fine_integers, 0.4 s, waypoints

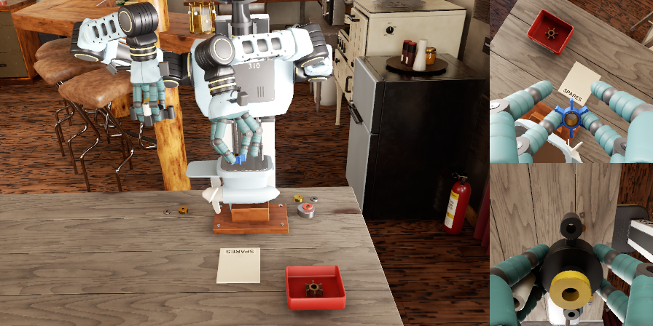R 446 -219 325, 0 0 -100, -100 1 0, 41, tips 19 -29 131, 19 29 131, -19 28 130, -19 -28 130. L 598 -6 281, 35 20 -91, 50 -87 0, 37, tips 19 27 131, 19 -27 131, -19 -17 133, -19 17 133. Base. Camera 1439 31 714, -88 -3 -48, -1 100 -4
44594,-21883,32537,22091,-22299,-22,4126,1873,-2866,13063,1857,2881,13062,-1857,2826,13015,-1857,-2824,13032,59792,-563,28101,-28756,-7664,-6117,3723,1898,2681,13117,1857,-2662,13125,-1857,-1662,13313,-1857,1726,13289,0,0,0

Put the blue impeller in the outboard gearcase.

44584,-21875,32563,22092,-22300,-3,2626,1867,-1534,12758,2157,587,12369,-1557,536,12226,-1557,-515,12247,53331,528,31909,-25346,-13886,-5335,3717,1896,2700,13121,1857,-2722,13120,-1857,-1203,13198,-1857,1354,13188,-21,14,1
